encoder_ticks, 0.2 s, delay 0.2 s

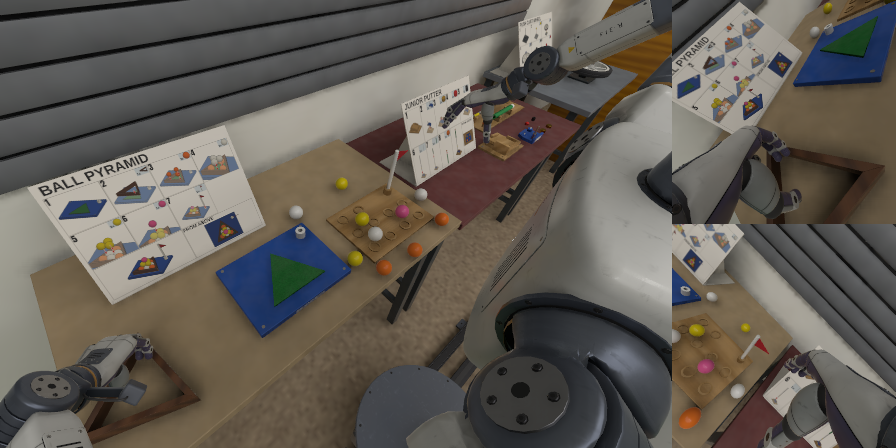R joints 18 139 -55 129 -35 9 150, 337 -487 258, 0 0 -100, 100 0 0, 96, tips 15 -12 123, 21 106 124, 4 106 125, -13 107 122, -28 104 102. L joints 38 57 -43 72 95 -56 -53, 577 411 42, 0 0 -100, -69 73 0, 48, tips 15 -15 124, 24 -78 125, 6 -78 125, -10 -40 66, -21 -39 60. Torso joints 725. Base. Camera 189 355 691, 37 -56 -74, -80 -60 6
2256,3632,1418,3513,1655,2149,3753,96,15,-12,123,21,106,124,4,106,125,-13,107,122,-28,104,102,2476,2701,1561,2862,3128,1407,1447,48,15,-15,124,24,-78,125,6,-78,125,-10,-40,66,-21,-39,60,725,0,0,2048

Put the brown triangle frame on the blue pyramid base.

2257,3633,1418,3514,1655,2149,3753,96,15,-12,123,21,106,124,4,106,125,-13,107,122,-28,104,102,2443,2747,1571,2916,3127,1440,1506,49,15,-15,124,24,-79,126,6,-79,125,-10,-40,66,-21,-39,60,725,0,0,2048
